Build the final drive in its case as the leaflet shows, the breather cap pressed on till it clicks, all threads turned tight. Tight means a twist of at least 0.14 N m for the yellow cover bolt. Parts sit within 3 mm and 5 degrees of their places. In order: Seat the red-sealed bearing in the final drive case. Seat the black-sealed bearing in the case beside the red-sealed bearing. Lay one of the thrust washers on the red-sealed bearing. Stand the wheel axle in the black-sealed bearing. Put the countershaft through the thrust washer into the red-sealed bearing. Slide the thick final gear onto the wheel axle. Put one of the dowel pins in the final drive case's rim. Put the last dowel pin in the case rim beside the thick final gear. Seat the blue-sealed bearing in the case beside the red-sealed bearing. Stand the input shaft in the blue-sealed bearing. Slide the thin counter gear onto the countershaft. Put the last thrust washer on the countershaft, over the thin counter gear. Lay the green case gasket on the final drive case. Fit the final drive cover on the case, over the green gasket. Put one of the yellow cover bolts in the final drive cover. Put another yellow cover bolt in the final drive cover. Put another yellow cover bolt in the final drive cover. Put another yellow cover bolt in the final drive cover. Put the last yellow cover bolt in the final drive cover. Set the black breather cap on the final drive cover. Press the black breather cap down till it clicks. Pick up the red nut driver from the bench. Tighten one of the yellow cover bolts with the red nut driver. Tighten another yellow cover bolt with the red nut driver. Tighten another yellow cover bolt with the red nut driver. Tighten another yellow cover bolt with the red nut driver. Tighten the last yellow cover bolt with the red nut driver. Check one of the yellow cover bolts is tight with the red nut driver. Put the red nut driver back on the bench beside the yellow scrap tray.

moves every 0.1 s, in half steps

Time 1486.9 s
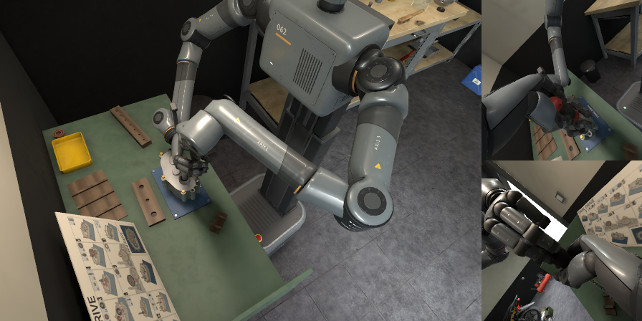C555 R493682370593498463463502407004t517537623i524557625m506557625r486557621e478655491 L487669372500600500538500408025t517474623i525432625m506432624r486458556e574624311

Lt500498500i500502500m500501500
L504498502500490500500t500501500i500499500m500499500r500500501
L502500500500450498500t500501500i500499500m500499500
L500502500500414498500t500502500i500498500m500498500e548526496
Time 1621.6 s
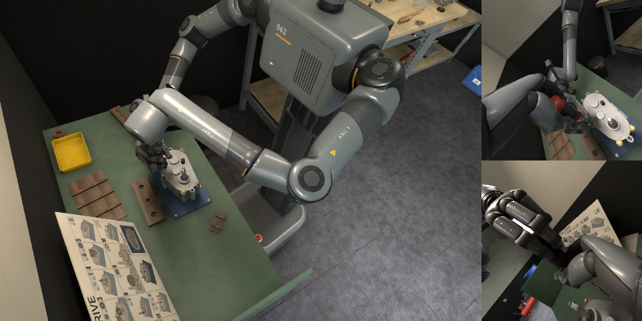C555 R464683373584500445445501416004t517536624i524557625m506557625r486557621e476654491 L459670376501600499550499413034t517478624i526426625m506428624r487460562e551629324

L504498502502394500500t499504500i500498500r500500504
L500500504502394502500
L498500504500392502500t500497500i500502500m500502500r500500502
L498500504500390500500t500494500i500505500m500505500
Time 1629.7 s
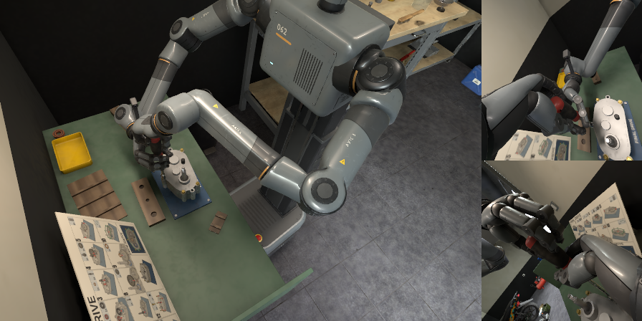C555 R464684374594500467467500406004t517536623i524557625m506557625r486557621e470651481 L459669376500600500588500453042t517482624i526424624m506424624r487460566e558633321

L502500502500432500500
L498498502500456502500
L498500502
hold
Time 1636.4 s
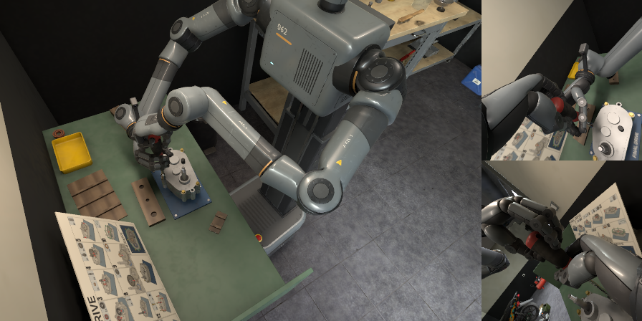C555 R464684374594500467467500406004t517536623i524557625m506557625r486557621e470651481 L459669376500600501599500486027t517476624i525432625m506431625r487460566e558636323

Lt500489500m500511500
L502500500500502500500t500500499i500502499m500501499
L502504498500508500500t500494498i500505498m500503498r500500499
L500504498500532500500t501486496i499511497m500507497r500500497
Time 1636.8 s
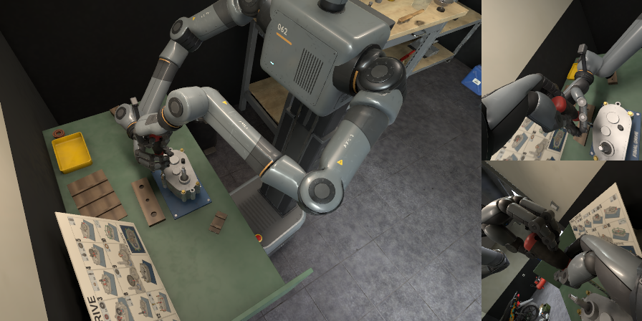C555 R464684374594500467467500406005t517535624i524557625m506557625r486557621e470651481 L459669376500600501598500480020t517472623i525435625m506436624r487460566e558636323

L500502500500556500500t501481495i499513497m500509497
L500500500500566500500r500500497
L500504500500568500500r500500497
L500504500500568500500t501487496i499512497m500501500r500500497
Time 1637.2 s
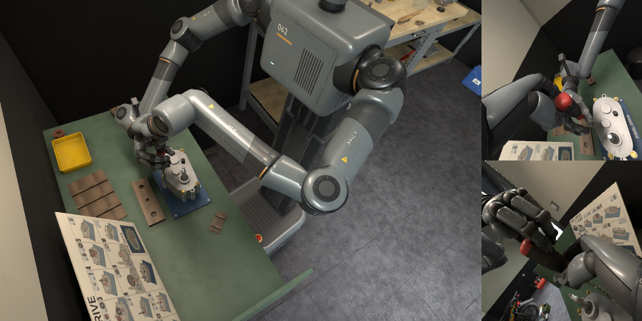C555 R465684374594500467467500406010t516531625i524557625m506557625r486557621e470651481 L459669376499600500577501436004t516462621i525439624m506444621r487460562e557630321

Rt500505499 L502506502500562498500t503489497i499511497m500501500r500500497
Rt501508499 L502504502500540498500m500502500r500500497
Lt502495499i500505499
Rt501509498 Lm500502500r500499498
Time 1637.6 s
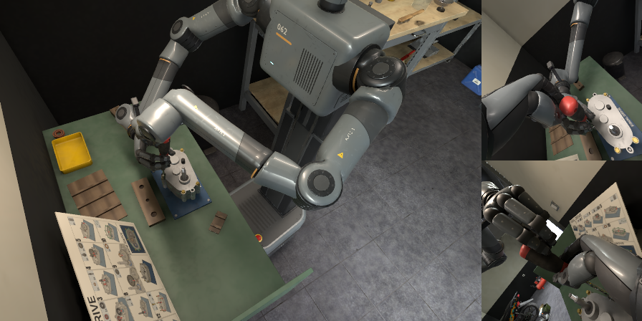C555 R465684374594500467467500406009t517531625i524557625m506557625r486557621e470651481 L459669376500600500560500420000t518455619i524444623m506446621r487460559e553628322

Lt501499500i500502499
Lt500511504i500496501m500494503r500500506
Rt500507498 Lt500517505i501492502m500491503r500501507
Rt500508498 Lt500525505i501487502m500487503
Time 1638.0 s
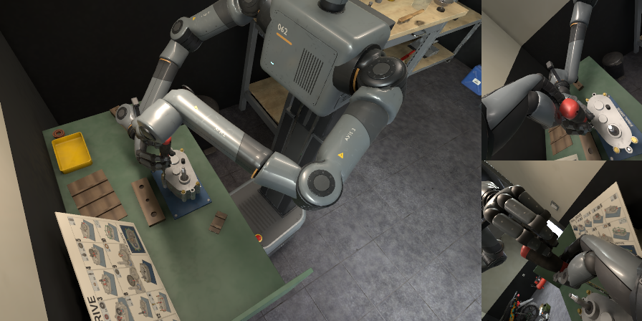C555 R465684374594500467467500406008t517533624i524558625m506557625r486557621e470651481 L459669376500600501560500420007t515464622i525440625m506440624r487460564e553628322

Rt500509498 Lt502529502i501485501m500485501r500500504
L500502498t503530500i501486500m500486500
Rt501510497 Lt505525499
Rt501510497 Lt505516498
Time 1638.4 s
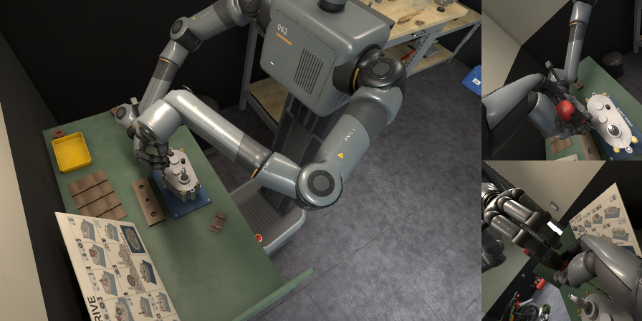C555 R464684374594500466466500406007t517535624i525560625m506557625r486557621e470651481 L459669376500600500560500420054t518495623i526425625m506425624r487460567e553628322

Rt500509497 Lt502500500
Rt500509497i500495498 Lt499489501
Lt498486501
Ri499493498 Lt498489500
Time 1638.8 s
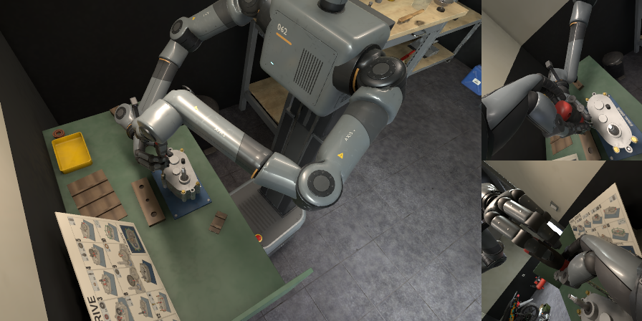C555 R464684374594500467467500406005t517537623i525560625m506557625r486557621e470651481 L459669376500600500560500420048t517488624i526424625m506424624r487460567e553628322

Lt499492500
Rt500504499i500496499m500499500r500498500 Lt500493500
Rt500505498m500498499r500495500 L500500502500494500500t500493500
Rt500508498i500495498m500497499 L500500500500466500500t500493500
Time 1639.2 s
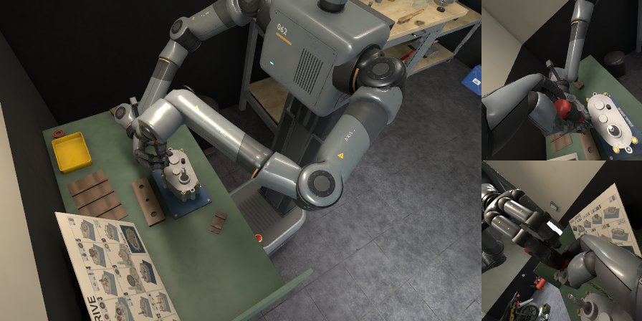C555 R464684375594500467467500406005t517536623i525559625m506556624r487555621e470651481 L459669376500600500564500423044t516484624i526424625m506424624r487460567e554628322

L500502502500434500500
Rt501510497m500498499 L502502502500420500500t502494499
L502500504502422502500
Rt501510497i500498500 L500500506502450502500t505494499
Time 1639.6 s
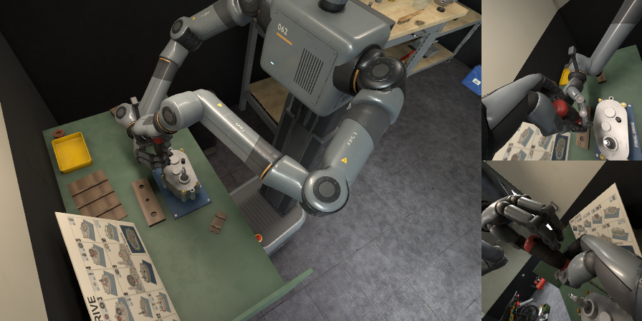C555 R464684375594500466466500406000t517539622i524557624m506554623r487553621e470651481 L459669376500600500594500467041t515481623i526424625m506424624r487460567e558631321

Rt501508498 Lt505495500
Ri500497499 Lt504496500
Rt500505498i500495498 Lt503497500
R504500498500500500500t500503499i500496499 Lt501499500i500503500m500503500
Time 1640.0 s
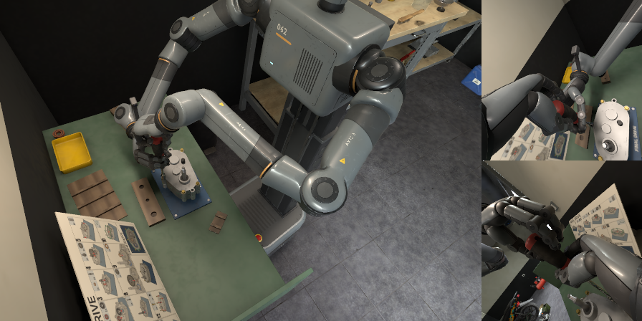C555 R464684374594500467467500406000t518540622i524557624m506554623r487553621e470651481 L459669376500600500595500470040t518481623i526424625m506424624r487460567e558632321

R504500496500506500500i500498499m500501500 L502500502500496500500t500497500i500502500m500501500
R502500496500514500500t500504499i500497499 L502500502500492500500t500493499i500504499m500503499r500499498
R500500496500518500500t500505499 L500500502500490500500t500487498i500505499m500504499r500500497
R500500498500518500500t500506498i500496499m500499500 L500500500500490500500t501485497i500506499m500506499r500500497
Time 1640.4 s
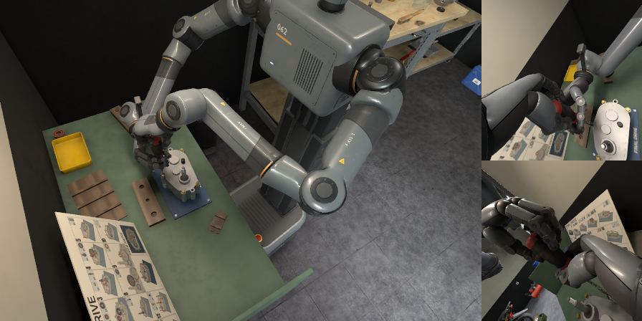C555 R464684374591500459459501409000t518540622i524557624m506554623r487553621e472651485 L459669376500600500597500475034t517478623i526428624m506427624r487460565e558633321

Rt500507498 L500500500500490500500m500504499r500500497
R502500500500504500500t500504499 L502500500500492500500t501490498i500506499m500507499r500500497
Rt500502499r500499500 L500500498500494500500m500508498r500500497
Rt500501500 L500500498500494500500t500491498i500505499r500500497
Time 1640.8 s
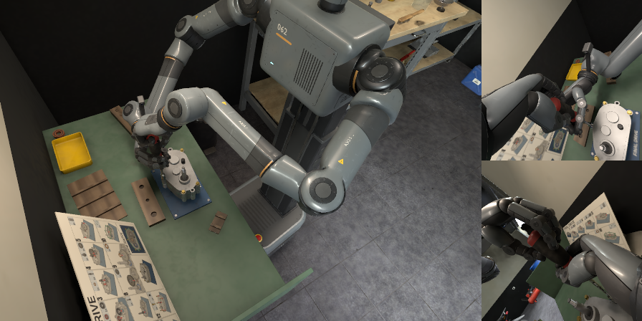C555 R464684373589500454454501411000t517543621i524556624m506554623r487552621e473652487 L459669376500600501598500481023t518471622i525432624m506430624r487460561e558634322

Rt500499500i500499500 Lt500490498i500505499m500508498r500500497
Rt500498501m500501501
Lt500491498m500507498r500499498
Rt500498501i500499500 Lt500493498i500503500m500506499
Lt500495499i500501500m500504499
Rt500498500i500500501 Lt500497499r500499499
Rt500498500 Lt499498500i500501500m500503499
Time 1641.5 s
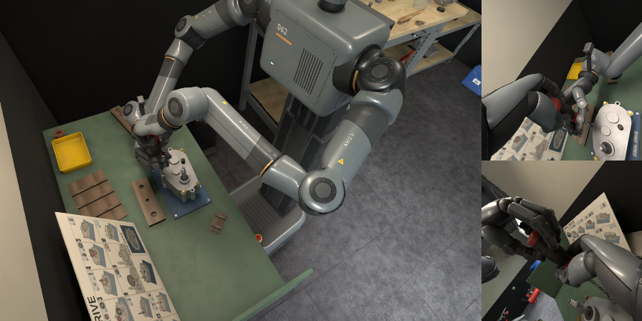C555 R464684373589500454454501411000t517540622i524558625m506554624r487552621e473652487 L459669376500600501598500482024t517472623i525433624m506430624r487458557e558634322

Rt500497501m500503500r499506500 Lt499499500i500500501r500499500
Lr500500501
Rt500498501i500499499 L500502500i500499500m500502500
Lt500499500i500500499m500501500
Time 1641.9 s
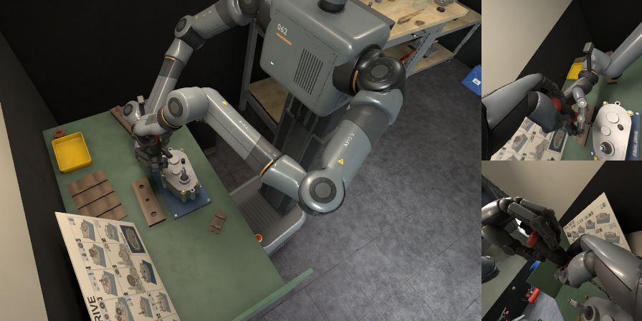C555 R464684373589500454454501411004t517537624i524558625m506557624r487557621e473652487 L459669376500600501598500482025t517472623i525432625m506430624r487458558e558634322

Rt500499500i500499499 L498502502500498500500t501500500m500499500r500500499
Ri500499499 Lt500501500i500499500m500499500
L500500500500498500500t500502500i500498500m500498500
Ri500499500 L500500500500498500500t500503500i500497500m500497500
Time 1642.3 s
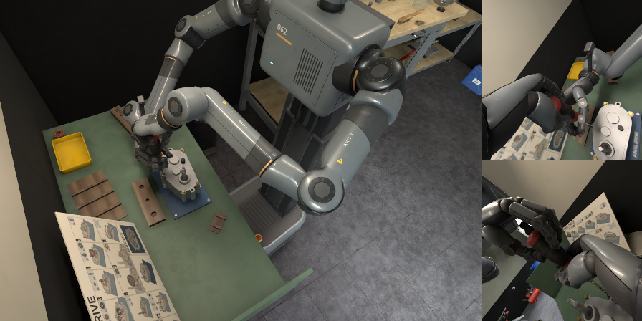C555 R464684373589500454454501411005t517536623i524557624m506557624r486558621e473652487 L459669376500600501599500484028t517474623i526431624m506428624r487458557e557634322

L500500500500498500500t500504500i500496500m500496500
Ri500500501 L502498500500498500500t500505500m500498500r500501504
Li500497500m500501500r500501505
Ri500501500 L500500500t500503500m500501500r500501505
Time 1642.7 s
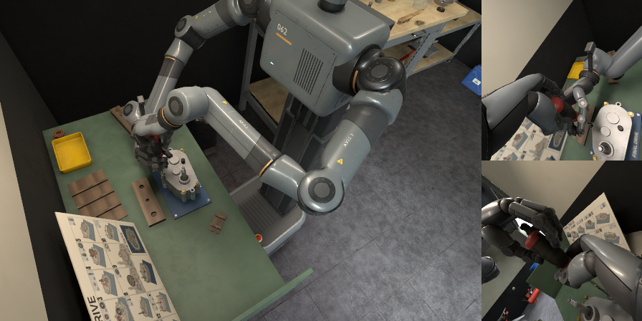C555 R464684373589500454454501411005t517536624i524557625m506557624r486558621e473652487 L459669376500600501599500485036t517479623i526427624m506426624r487459561e557634322

Lr500501506
hold
Lr500500504
hold
hold
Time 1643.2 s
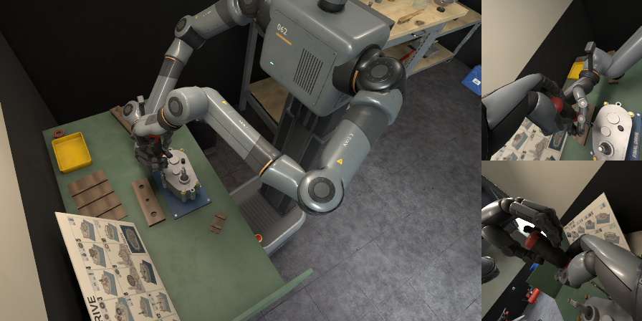C555 R464684373589500454454501411005t517536624i524558624m506557624r486558621e473652487 L459669376500600501599500485037t517480623i526426624m506426624r487459567e557634322

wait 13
Lt500497500i500502500m500503500
L500498500500498500500t500492500i499508500m500508500
L500498500500500500500t500498500i500503500m500502500
L500500502500506500500t500495499m500502499r500500499
L502500500500528500500t501490498i500503499m500504498r500500497
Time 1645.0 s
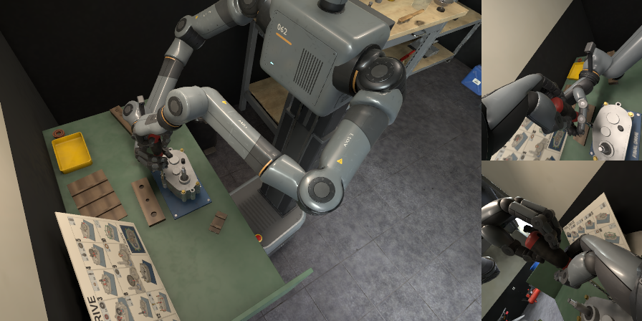C555 R464684373589500454454501411005t517536624i524558624m506557624r486558621e473652487 L459669376500600501599500484029t517476623i526430624m506430624r487459567e557634322

L502500500500550500500t501483496i499507499m500508498
L500498498500562500500t501486497m500508498r500500497
L500498498500566500500i500506499m500508498r500500497
L500498498500562500500t500487496i499507498m500508497r500500497
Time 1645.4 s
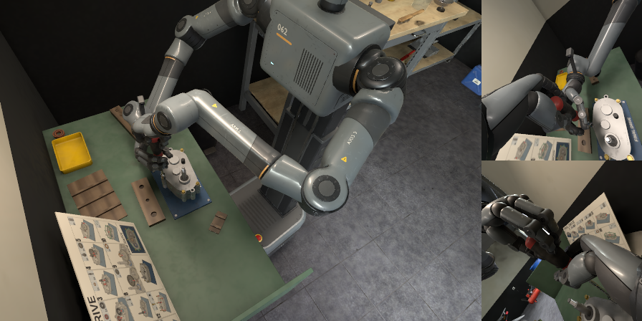C555 R464684373589500454454501411005t517536624i524558624m506557624r486558621e473652487 L459669376500600500583500444023t520471623i525431624m506433624r487459563e557629320

L500498500500554500500t497487496i499508498m500507498r500500497
L500500502502534500500r500500497
hold
Lt494487496r500499497
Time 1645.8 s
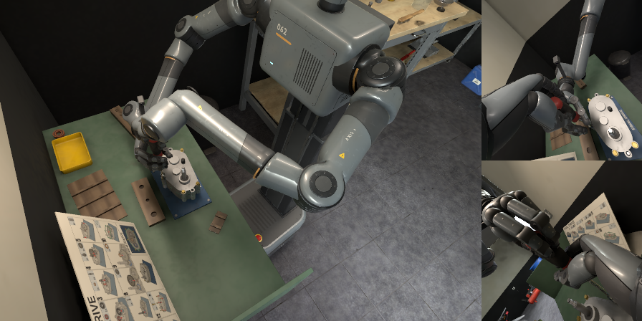C555 R464684373589500454454501411005t517536624i524558624m506557624r486558621e473652487 L459669376500600501566500425022t521471623i525432624m506433624r487459559e554627321

hold
Lt495490498i500506499m500504499
Lt499497500i500502500m500502500r500501501
Lt500501500i500499500m500499500
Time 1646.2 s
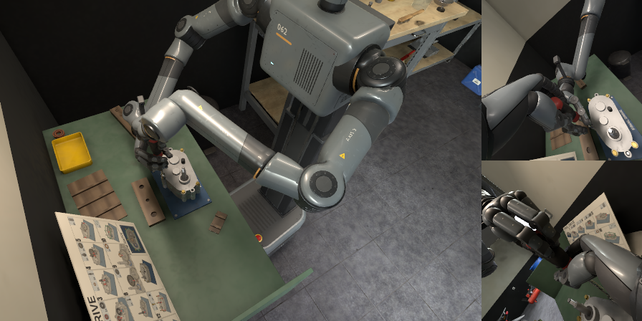C555 R464684373589500454454501411005t517536624i524558624m506557624r486558621e473652487 L459669376500600501566500425023t521472623i526431625m506433624r487459558e554627321

Li500499500m500499500
Lt500501500i500498500m500498500r500500501
Lt500502500i500498500m500497500
Lt499506500i501494500m500494500r500500502
Lt497508500m500494500r500500504
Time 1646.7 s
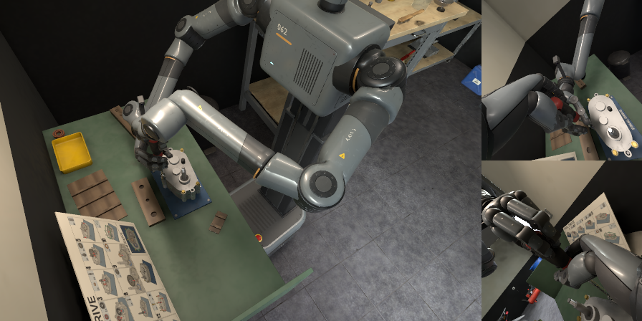C555 R464684373589500454454501411005t517536624i524558624m506557624r486558621e473652487 L459669376500600501566500425030t521475623i526428625m506429624r487459559e554627321

Li500497500r500500506
Lt497504500r500500505
Lr500500504
hold
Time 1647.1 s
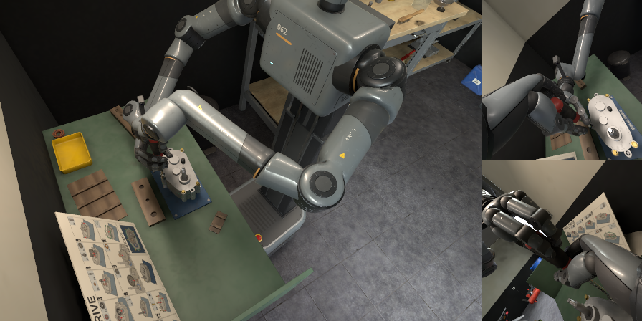C555 R464684373589500454454501411005t517536624i524558624m506557624r486558621e473652487 L459669376500600501566500424040t518482623i526425625m506425624r487460566e554627321

hold
Lt499500500
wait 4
L500500500500468500500
L500500500498434500500
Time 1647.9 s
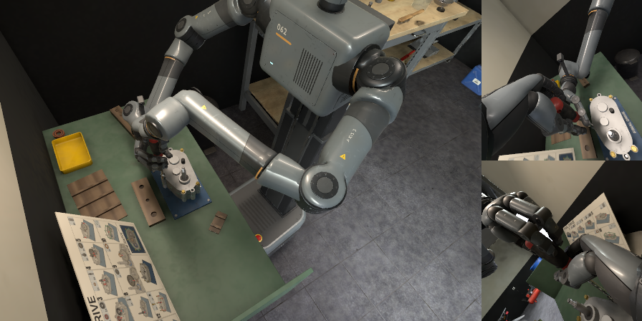C555 R464684373589500454454501411005t517536624i524558624m506557624r486558621e473652487 L459670376501600500577500436040t517482623i526425625m506425624r487460566e555627321

L502500500500422500500
L502498502500428502500
L500498502500454502500
hold
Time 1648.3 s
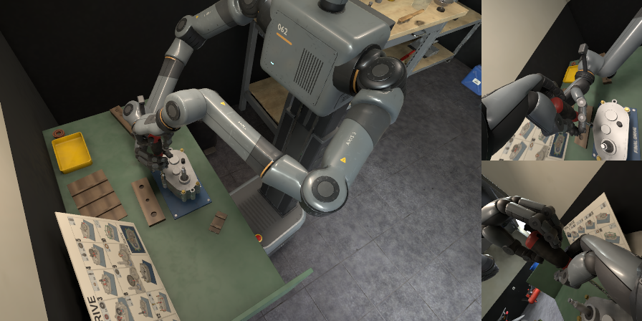C555 R464684373589500454454501411005t517536624i524558624m506557624r486558621e473652487 L459669376500600501597500474040t517482623i526425625m506425624r487460566e558631321

hold
hold
Lt500497500i500503500m500502500
Lt500492500i499508500m500508500
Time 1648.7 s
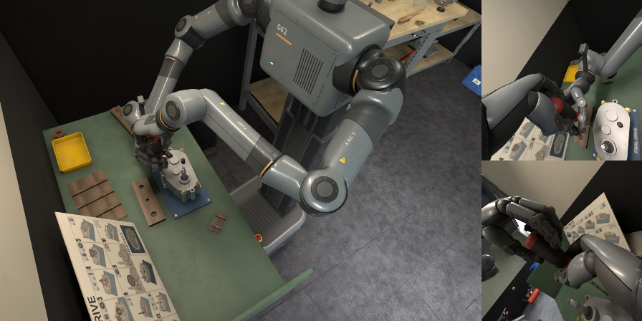C555 R464684373589500454454501411005t517536624i524558624m506557624r486558621e473652487 L459669376500600500596500474038t517481623i526426625m506426624r487460566e558631321

L500500500t500498500i500503500m500503500
Lt500495500i500502500m500502500r500500499
Lt500500501i500502500m500501500r500500501
Lt500497500i500505500m500505500
Lt500496500r500500501
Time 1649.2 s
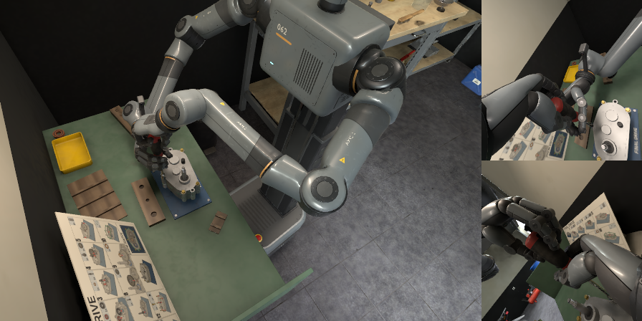C555 R464684373589500454454501411005t517536624i524558624m506557624r486558621e473652487 L459669376500600500596500474028t517476624i525432625m506431624r487460567e558631321

Lt500494500i500504500m500505500
L502500500t500495499i500501499m500501499r500500499
Lt501489497i500504499m500504498r500500497
Lt502484495i500506498m500507497
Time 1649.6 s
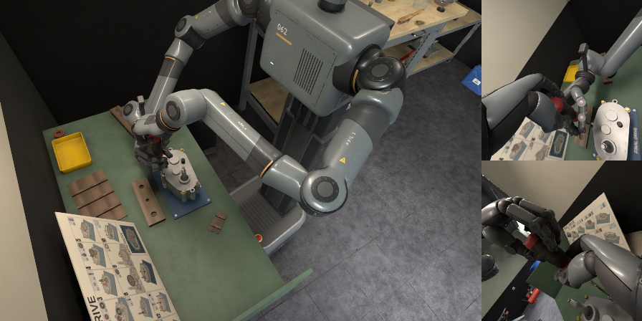C555 R464684373589500454454501411005t517536624i524558624m506557624r486558621e473652487 L459669376500600500596500474024t517474623i525434624m506432624r487460565e558632321

Li499507498r500500497
R500498500 L500498500t501485496i499508498m500508497r500500497
R500494500 L500494500r500500497
R500490500 L500488500r500500497
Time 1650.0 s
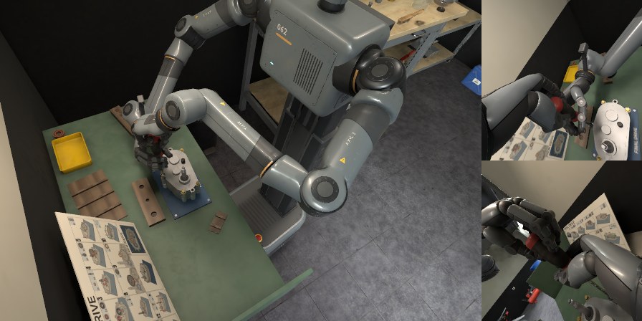C555 R464683373589500454454501411005t517536624i524558624m506557624r486558621e473652487 L459669376500600500596500474020t517471623i525435624m506433624r487460562e558631321

R500484500 L500482500
R502480500 L502480500t501488497r500500497
R502482500 L502480500
R500486502 L502484500r500499497
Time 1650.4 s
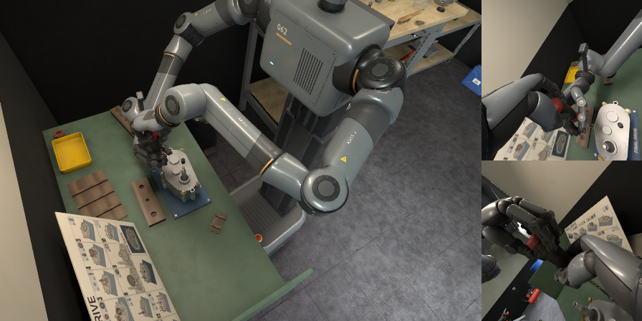C555 R464679373589500454454501411005t517536624i524558624m506557624r486558621e472650489 L459665376500600500596500474018t517470623i525436624m506434624r487459559e557630320

R500490500 L500490500t502487496
hold
Lm500507498r500499499
L500498500
